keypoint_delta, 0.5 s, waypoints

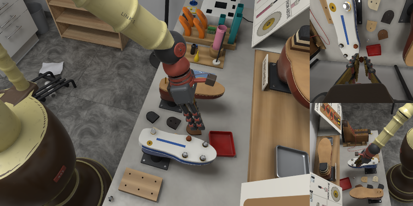R 133 622 371, 35 90 -24, 28 15 95, 15. Camera 854, -1 81 59, 100 1 0

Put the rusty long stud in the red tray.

R589664534561468505556460476
